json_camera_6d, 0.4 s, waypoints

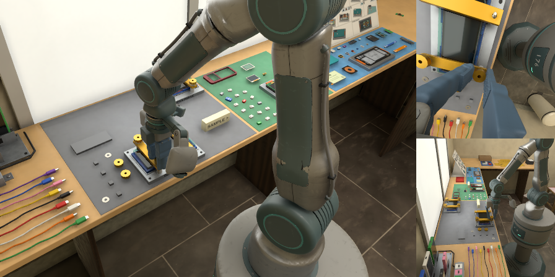R -120 64 946, -5 73 69, 59 58 -56, 24. Base. Camera 760, 6 -73 -68
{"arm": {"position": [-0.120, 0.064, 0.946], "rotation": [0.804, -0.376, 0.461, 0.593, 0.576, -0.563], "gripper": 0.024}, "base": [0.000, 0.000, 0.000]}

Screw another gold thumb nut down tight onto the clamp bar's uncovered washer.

{"arm": {"position": [-0.132, 0.064, 0.944], "rotation": [0.948, 0.261, -0.183, -0.311, 0.632, -0.710], "gripper": 0.015}, "base": [0.000, 0.000, 0.000]}
